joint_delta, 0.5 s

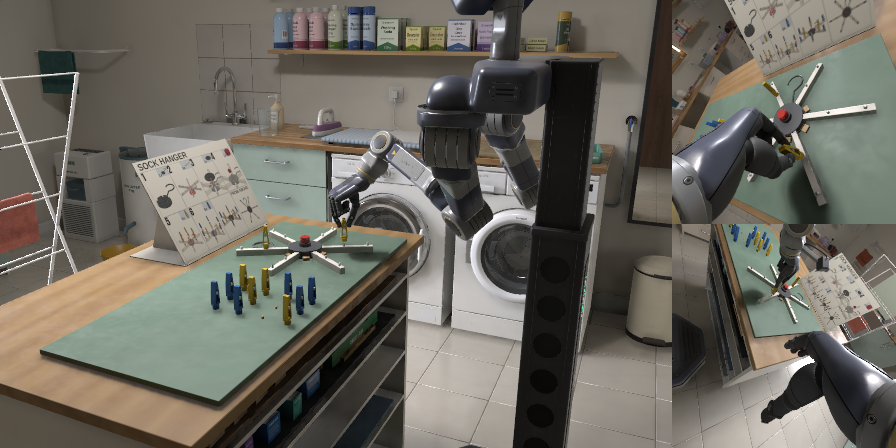R joints 106 43 -50 111 86 -116 -53, 270 -402 172, 0 0 -100, 71 71 0, 96, tips 15 -12 123, 21 106 124, 4 106 125, -13 107 122, -28 104 102. L joints -83 49 50 80 -69 -90 53, 446 -86 99, 0 0 -100, -86 -50 0, 3, tips 15 -33 124, 16 -57 126, 7 -44 64, -10 -42 57, -22 -41 52. Torso joints 613. Base. Camera -248 1390 603, 42 -86 -30, -90 -43 -1

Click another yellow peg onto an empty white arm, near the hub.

L500490501508515511479498t501493498i501508497m500500500r500500500l500500500 B500500500
